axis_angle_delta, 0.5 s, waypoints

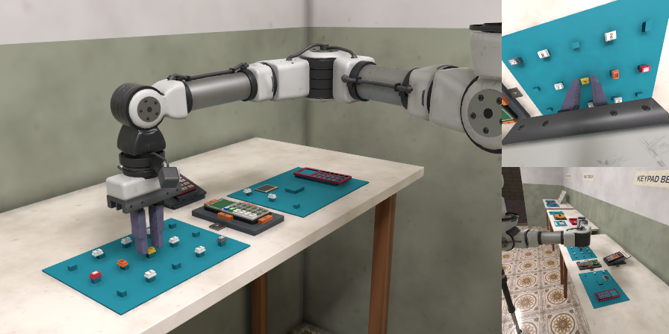R 698 250 28, 0 -1 -100, 1 100 -1, 20. Base. Camera 75 740 386, 61 -74 -29, -77 -64 -1

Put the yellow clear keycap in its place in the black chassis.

position: 0.0 0.0 -0.2; rotation: 0.80 -0.59 0.03 0.2; gripper: 1.0
